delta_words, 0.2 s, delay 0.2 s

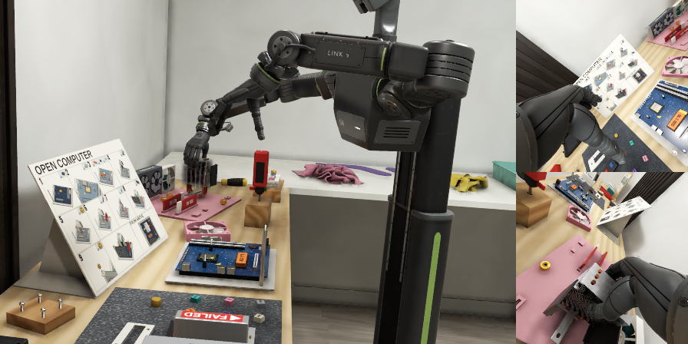R -178 389 1953, -1 100 0, -38 -1 -93, 38, tips 12 14 104, 17 65 105, 3 64 105, -11 64 102, -23 71 92. L -31 162 1182, 0 100 0, 96 0 -29, 81, tips 13 10 103, 18 -89 104, 3 -90 105, -11 -90 102, -24 -88 86. Base. Camera 513, 1 20 98, 100 -6 0

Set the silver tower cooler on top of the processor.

R right 8 up 57 near 57 ccw 2 close 15t500529491i500487498m501490497r500495499l500500500 L right 1 tipaway 0 B500500500
